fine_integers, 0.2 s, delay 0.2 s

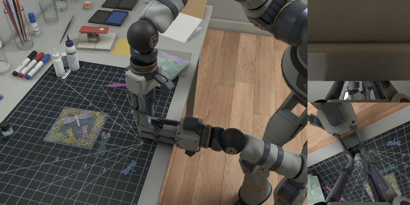R 524 -202 72, 0 0 -100, 97 25 0, 26. L 521 -198 26, 63 -78 0, 78 63 0, 29. Camera 856 292 648, -44 -60 -67, -81 59 0
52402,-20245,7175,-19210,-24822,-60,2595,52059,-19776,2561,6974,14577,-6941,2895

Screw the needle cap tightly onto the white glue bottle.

52412,-20232,7193,-7292,-30524,-30,2599,52066,-19768,2564,6967,14575,-6930,2323
